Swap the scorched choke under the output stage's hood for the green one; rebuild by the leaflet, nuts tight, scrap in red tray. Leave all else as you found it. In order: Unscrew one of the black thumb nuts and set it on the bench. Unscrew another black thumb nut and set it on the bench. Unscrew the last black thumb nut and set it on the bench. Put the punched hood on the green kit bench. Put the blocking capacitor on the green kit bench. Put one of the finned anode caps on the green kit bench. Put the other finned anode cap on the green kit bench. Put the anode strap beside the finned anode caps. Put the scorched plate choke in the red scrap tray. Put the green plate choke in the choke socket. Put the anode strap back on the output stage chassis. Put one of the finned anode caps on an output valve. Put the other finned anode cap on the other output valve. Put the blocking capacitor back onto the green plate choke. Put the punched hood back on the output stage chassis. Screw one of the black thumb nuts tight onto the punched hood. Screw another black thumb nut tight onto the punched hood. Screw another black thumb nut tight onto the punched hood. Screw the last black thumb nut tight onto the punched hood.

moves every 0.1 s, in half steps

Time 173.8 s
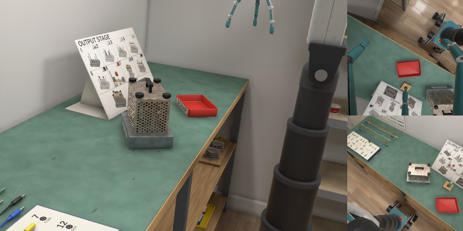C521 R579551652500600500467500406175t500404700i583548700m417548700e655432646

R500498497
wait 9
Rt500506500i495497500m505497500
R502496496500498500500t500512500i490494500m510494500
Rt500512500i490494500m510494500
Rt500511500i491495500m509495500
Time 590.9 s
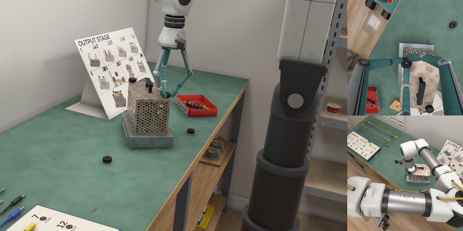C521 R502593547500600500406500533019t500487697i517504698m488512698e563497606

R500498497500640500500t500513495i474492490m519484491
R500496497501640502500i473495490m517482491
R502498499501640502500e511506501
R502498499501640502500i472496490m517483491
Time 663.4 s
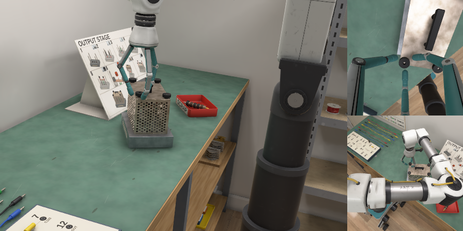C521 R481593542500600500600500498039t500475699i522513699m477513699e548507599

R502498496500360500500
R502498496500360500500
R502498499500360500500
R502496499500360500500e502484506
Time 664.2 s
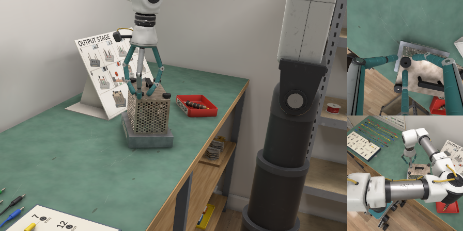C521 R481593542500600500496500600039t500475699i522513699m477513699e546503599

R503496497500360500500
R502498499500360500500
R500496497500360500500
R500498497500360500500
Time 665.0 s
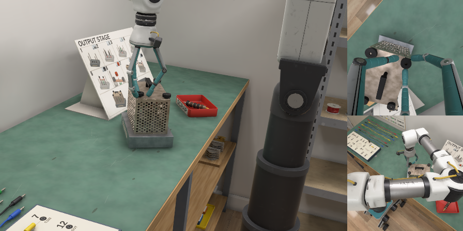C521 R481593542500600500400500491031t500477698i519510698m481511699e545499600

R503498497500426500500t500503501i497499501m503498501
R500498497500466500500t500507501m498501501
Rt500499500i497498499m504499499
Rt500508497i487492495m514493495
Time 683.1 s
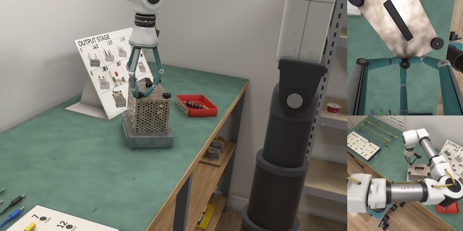C521 R481594543500600500554500416019t500484697i512508698m483504698e549509599

R505496493500640500500
R503496495500638500500m527494490
R503498495500638500500m527491489
R503496495499640498500i477492491m526488489
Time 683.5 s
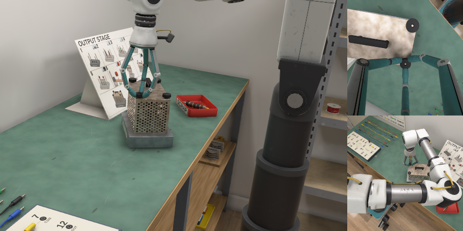C521 R481594543499600500476500403018t500486697i514505698m486509698e550512598

R503498495499616498500t500507498i488496496m513493496
R503496495500574500500t500499500i499500500m499499500
R503496495500534500500t500498500i500501500m499500500
Rt500498500i501501500m498500500
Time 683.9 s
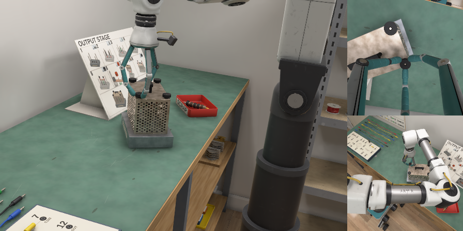C521 R481594542500600500438500422022t500484697i515506698m483510699e550515598

Rt500498500m499500500
Rt500497500i502502500m499500500
Rt500495501i506504501m496502500
Rt500494502i506505501
Rt500495502i505504501m497502500
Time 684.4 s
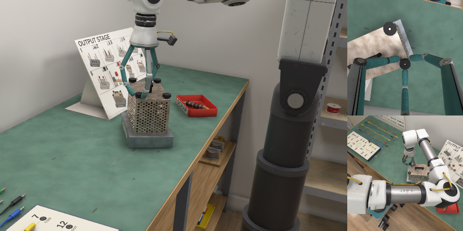C521 R481594542500600499438500422032t500478698i520510699m479512699e550515598

R502498499500492500500t500496501i502503500
R502498499500454500500i501502500e501486504
R502498499500412500500
R500498497501380502500
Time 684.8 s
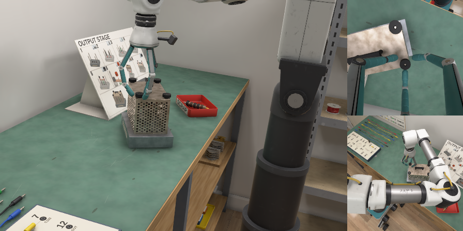C521 R481594543500600499456500410038t500474699i522513699m478513699e550513598

R500498497501366502500
R502498496500362500500
R502498496500360500500
R500498497500360500500e497478505
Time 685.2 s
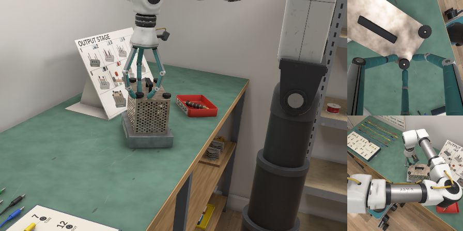C521 R481594542500600500532500405038t500474699i522513699m478513699e549511599

R500498497500360500500
R502498499501360502500
R502496496500360500500
R502496496500360500500
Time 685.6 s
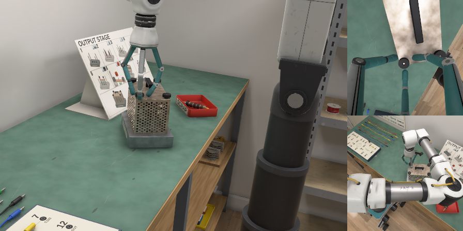C521 R481594543500600500591500459038t500474699i522513699m478513699e548508599

R502496496500360500500
R500498497500360500500
R502498499500360500500
R502498499500362500500e502482506
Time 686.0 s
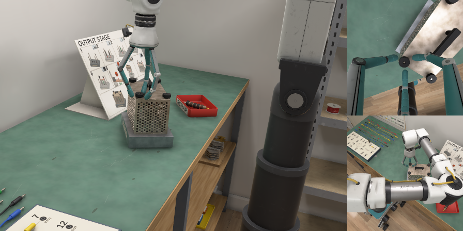C521 R481594542500600500592500538038t500474699i522513699m478513699e547506599

R502498499500362500500
R502498496500362500500
R502498496500360500500
R502498496500360500500
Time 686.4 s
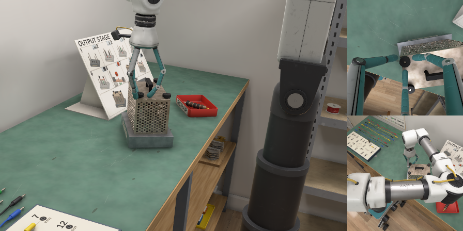C521 R481594542500600500536500593038t500474699i522513699m478513699e546504599

R500498497500360500500
R500496497500360500500e501484504
R500498497500360500500
R500498497500360500500
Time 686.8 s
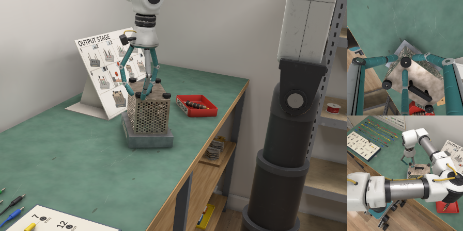C521 R481594542500600500457500590038t500474699i522513699m478513699e546502600

R502498499500360500500t500502500i499499500m502499500
R503498497500360500500i497498500m503498500
R503498497500360500500t500511497i487492496m514492496
R502496496500360500500t500502500i498499500m501499500e500482503
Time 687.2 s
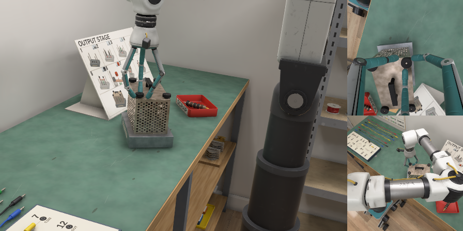C521 R481594543500600500405500530029t500478699i518510698m483510699e546500600

R500496497500368500500t500507499i492496498m508495498
R502496496502404499500t500511497i484490494m517492494
R502498496500448500500t500522492i472483488m530485487
Rt500520492i471482486m531485486
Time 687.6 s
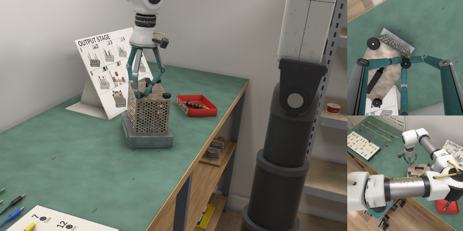C521 R481594543500600500405500470020t500486697i514510698m484506698e545498600

R503498497500494500500m532486486
Rt500518493m532486485
Rt500517493i474482487
Rm533486485
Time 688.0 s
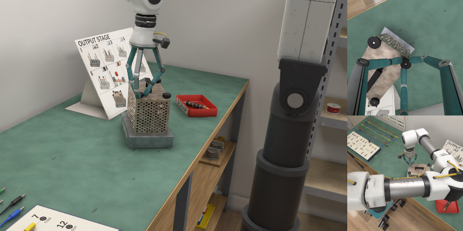C521 R481594542500600500405500468019t500487696i513510697m484505698e545498600

hold
R502496499500526500500
R500496497500568500500
R503496497500608500500
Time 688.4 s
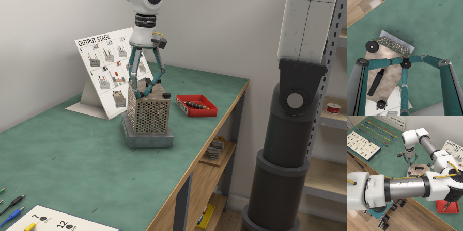C521 R481594543500600500401500489018t500486696i515507698m485507698e545498600

R503496497500630500500i471485487
R503496497500638500500t500514495i474489489m526486488
R503498497500640500500t500509497i478493492m519489492
R503496497500640500500t500510497i476492491m521487491e506508501
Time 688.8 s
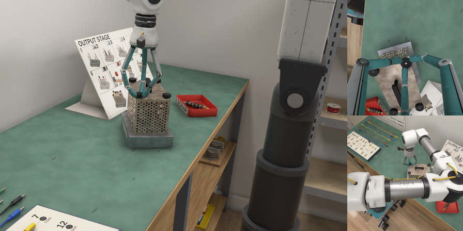C521 R481594542500600500422500563019t500486696i516508698m486507698e546501600

R502498499500640500500t500513496i473490489m524486489
R502496499500640500500t500517494i469488487m527484487
R504498499500640500500t500518493i468488486m529484486
R504496499500640500500
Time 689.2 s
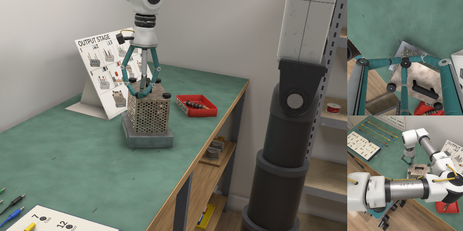C521 R481594542500600500492500600019t500485697i515508698m486506698e546502600

R504498499500640500500e508508501
R504498499500640500500i468489486m528485486
R506496501502640499500
R506496501502640499500
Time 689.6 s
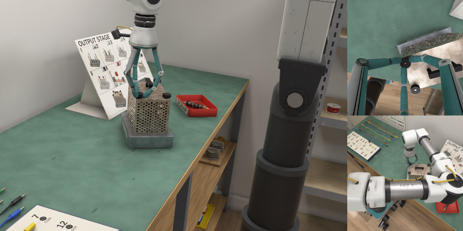C521 R481594542500600500567500574019t500485697i515508698m485505698e547504600

R507496499500640500500
R506496498500642500500
R506496498500642500500e508512501
R507496497499640498500t500520492i471490487m530488486
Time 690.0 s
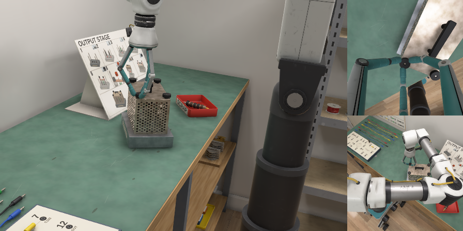C521 R480594543499600500600501501019t500484697i512509697m483503698e548507599

R507496497499640498500
R506496495500640500500t500520493i473488488m532489486
R506496495502640499500e504510499
R505496493502640499500i475486488m534490486e504512499
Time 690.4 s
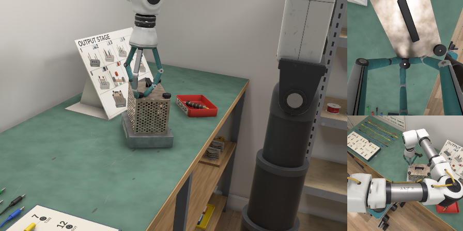C521 R481594543500600500569500428019t500485697i512509697m483504698e549509599

R505496493500640500500e504510499
R505496496500640500500
R505496496500640500500t500519493i471490487m531486485
R507496497499640498500i469493487m529482485
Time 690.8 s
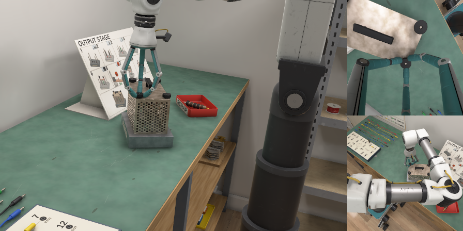C521 R480594543499600500495500400019t500486696i516503697m488511698e549511599

R506496495499640498500t500517494i467496487m527477485
R506496495499616498500i466498487m525475485
R502496496500482500500i465501487m525473484
Ri464503487m525472484
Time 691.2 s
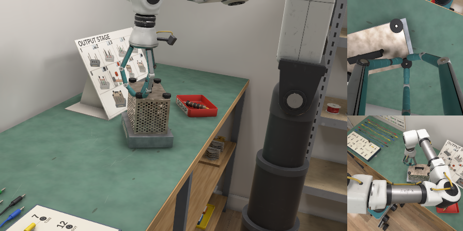C521 R481594543500600500456500410018t500487696i516502697m487510698e550514598

Ri464504487m525471484
hold
Rt500515494i465500486m530481484
Rt500511496i477493491m524487489
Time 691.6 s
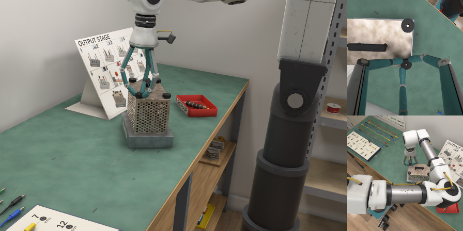C521 R481594543500600500473500404017t500488696i515506697m483502697e550513598

R499496493501498502500t500503499i491499498m509496497
R501496492t500499500i501500500m499500500
R502496490500496500500t500499500i501501500
R502492490t500499500i501502500m498501500
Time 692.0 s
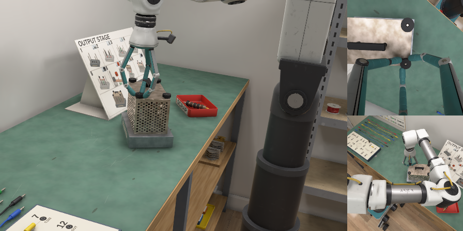C521 R481594543500600500475500403022t500484697i517505698m481503698e550513598

R501474492500498500500t500499500i501503500m498501500
R504452492t500499500i501502500m498502500
R511426491500494500500t500491501i507506501m494507501
R525412490502484499500t500483502i513509501m489512501
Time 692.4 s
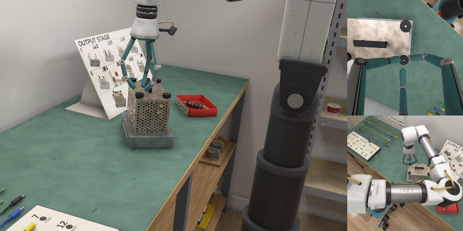C521 R482586542499600500477500403033t500478698i521510698m477507698e549511599

R543404483500464500500t500478502i517512501m485514501e519452521
R564404477500444500500t500480501i517511501m485513501e528452521
R575410473502434499500
R577416471502432499500
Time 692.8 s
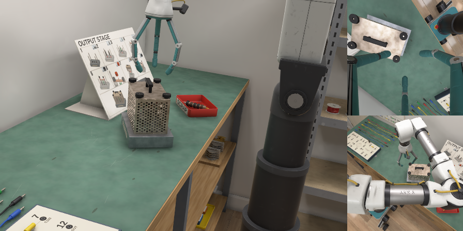C521 R492570538499600500507500400077t500455699i539522699m461522699e552504602

R565432476502442499500
R551448480500454497500m499501500
R531468488
R515484493499488498500t500499500
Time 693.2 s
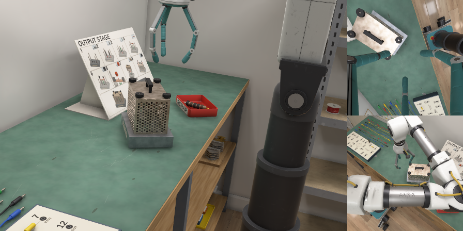C521 R500562536499600500531501405079t500455699i540523699m460523699e555500603

hold
hold
hold
R502516506502484499500t500505500i495498500m505497500
R503536516502466499500t500511500i490495500m510494500
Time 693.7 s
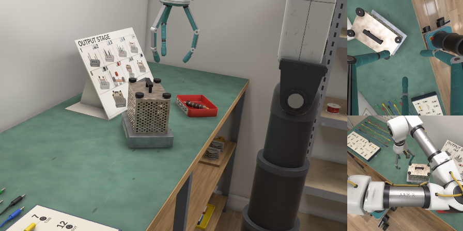C521 R500562536499600500534500406078t500455699i539522699m461523699e555500604

R504560527502444499500t500512500i490494500m510494500
R506574536500430500500t500511500i490494500m510494500
R505582542500422500500t500511500i490494500m510494500
R505582542500422500500t500503500i495497499m505497499
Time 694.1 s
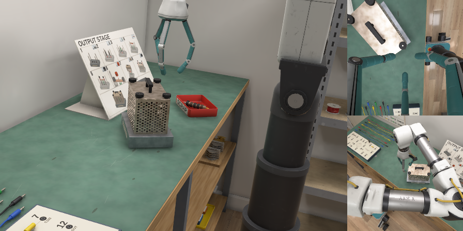C521 R501574542500600500565500424048t500470699i527515699m474515699e562502605

R505572535500432500500t500512497i484491495m516491495
R503556526501446502500t500502500i498499500m502499500
R501532514500468503500t500506499i493496499m507496499
Rt500514497i484491495m516491495
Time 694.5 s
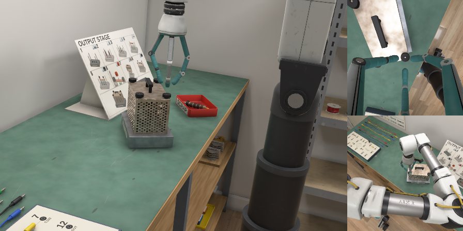C521 R501585547500600500587500451031t500476698i518511698m482510698e566504605

R502502499t500499501i503502501m497502501
Ri508505503m492505503
hold
hold
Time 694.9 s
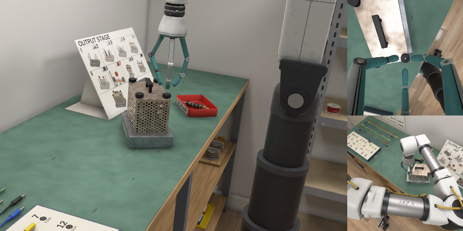C521 R501585547500600500588500452035t500476699i520512699m480512699e567504605

hold
hold
R500516497
R497532497e502506499
R497544497e497508497
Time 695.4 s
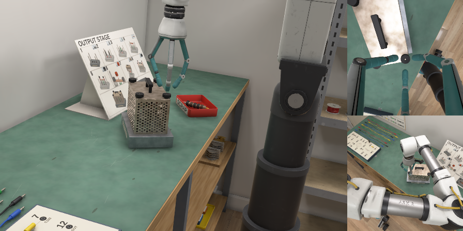C521 R501588547500600500588500452036t500476699i521512700m479512700e567505605

R497538497
R500528497500498500500
R502516496t500502500i498498500m502499500
Rt500508500i493496500m507496500
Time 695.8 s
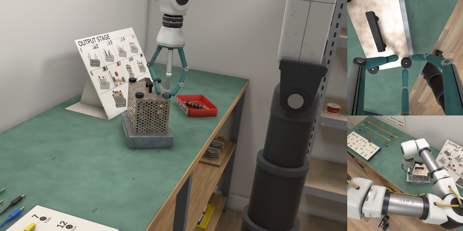C521 R500593547500600500588500452036t500476699i521512700m479512700e566506605

Rt500501500i498499500m502499500
Rt500507498i490494497m510494497
Rt500516494i478488491m521488491
Rt500527490i467481485m533481485
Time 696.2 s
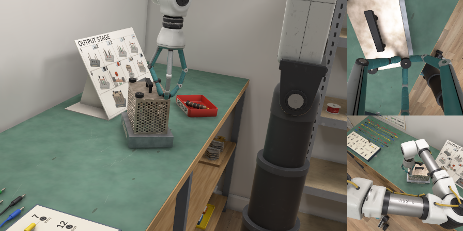C521 R501594547500600500588500453021t500485697i516509699m485508698e566506605

Rt500523491i467481484m533482484
hold
Rt500521492m532485485
R502496499502504499500i468480484
R502496499502510499500m533485485
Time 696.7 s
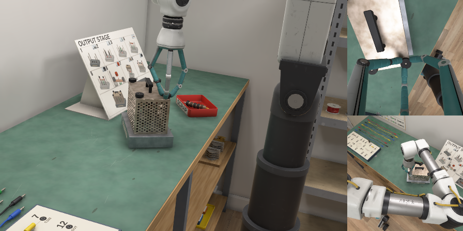C521 R501594547500600500587500452018t500486697i515509699m485506698e566507605

R500496497501516502500
R502496499501524502500
R502496499501534502500
R502496499500544500500
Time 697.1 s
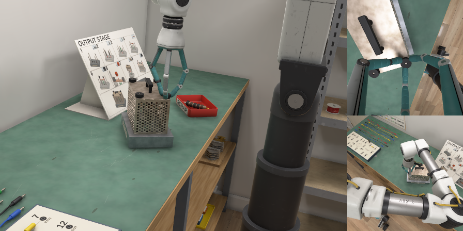C521 R500594547500600500579500439018t500486697i516507699m487508698e566507605

R502498499500550500500
R502496499500554500500i465484484m530482485
R503496500500554500500i464487484m528481486
R503496500500556500500i462489484m526479486
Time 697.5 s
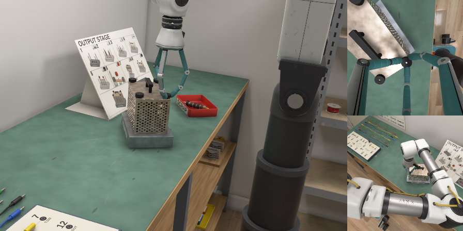C521 R500594547500600500557500418018t500487697i519503699m491511698e566508604

R504498499500556500500m524478486
R503498497500500500500i460492484m522476487
Ri459494484m521475487
hold
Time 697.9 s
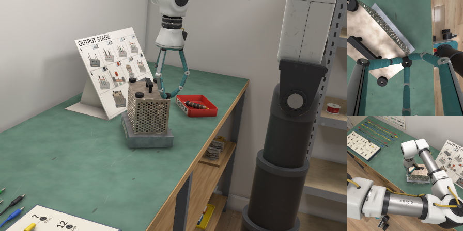C521 R500594547500600500553500415018t500486697i519504699m491510698e566509604

Ri458494483m522475486
hold
Rt501519493i461491484m523479487
Rt500509497i481495494m510488495
R502496499500500500500t500499500i500500501m500500501
R502496499500498500500i501501500m499500500
R502496499501496502500t500499500i501501500m499500500
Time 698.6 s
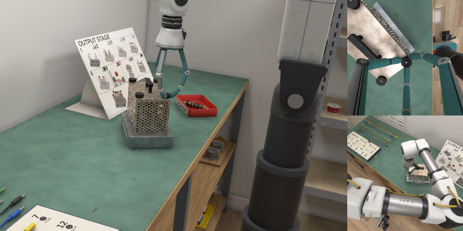C521 R500594547500600500555499416022t500485697i520505700m489511699e566509604

R503486497t500498500i501502499m498500499
R502466496501500502500t500500499i499500500m501499500
R503438495500498500500t500494501i504504500m494502500
R506416495500492500500t500486502i508508501m486505501
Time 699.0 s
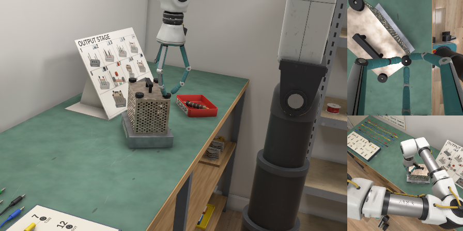C521 R500589547500600500556500417024t500483697i521506699m487511699e567507605

R512400493500476500500t500480502i512512500m481508500
R520390489500454500500t500479501i514512500m481509500
R528386487502438499500t500483501i513510500m485508500
R531388485502428499500t500491501i508506500e514452512
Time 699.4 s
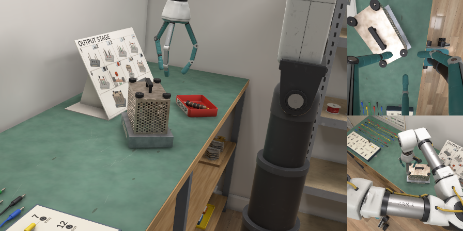C521 R503572546499600500572501431071t500457699i536520699m465521699e568501606

R528402487502434499500t500496500
R524422488502448499500m498500500
R517448492500466497500
R508472494499482498500
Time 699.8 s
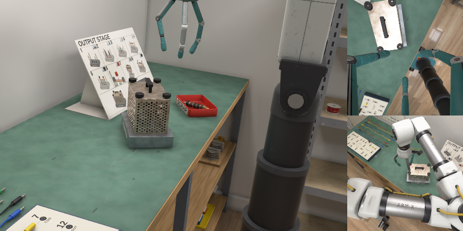C521 R507558545499600501591501458080t500454699i540523699m460523699e568495607

hold
hold
hold
hold
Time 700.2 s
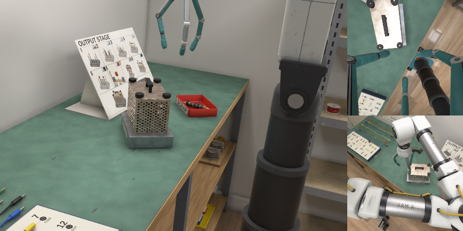C521 R507557544500600500592500461080t500454699i540523699m460523699e568495607

hold
hold
hold
hold
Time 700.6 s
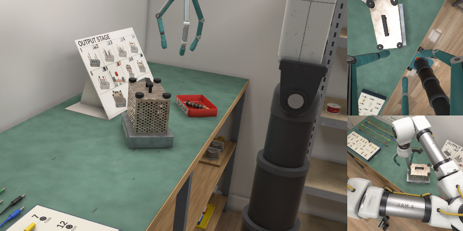C521 R507557544500600500592500461080t500454699i540523699m460523699e568495607

hold
hold
hold
hold
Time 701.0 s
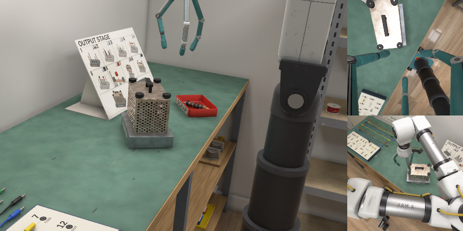C521 R507557544500600500592500461080t500454699i540523699m460523699e568495607

done
